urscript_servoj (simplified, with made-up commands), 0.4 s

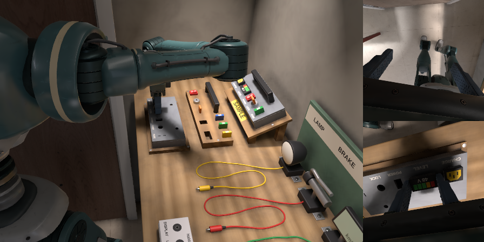R joints 81 60 -99 110 -101 76 -56, 417 -275 65, 0 0 -100, 96 30 0, 47. L joints 112 58 -84 134 -64 99 -101, 293 196 299, 0 0 -100, 0 -100 0, 110. Torso joints 456. Base. Camera -404 -463 650, 78 10 -61, 14 -99 2
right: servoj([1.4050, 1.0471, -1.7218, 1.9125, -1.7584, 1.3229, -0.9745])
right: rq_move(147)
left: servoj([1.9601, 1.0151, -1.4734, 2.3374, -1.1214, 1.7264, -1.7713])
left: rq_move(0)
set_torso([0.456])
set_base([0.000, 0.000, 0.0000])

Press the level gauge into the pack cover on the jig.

right: servoj([1.3674, 1.0294, -1.7347, 1.8798, -1.7843, 1.2845, -0.9796])
right: rq_move(170)
left: servoj([1.9577, 1.0095, -1.4758, 2.3301, -1.1242, 1.7266, -1.7735])
set_base([0.000, 0.000, 0.0003])
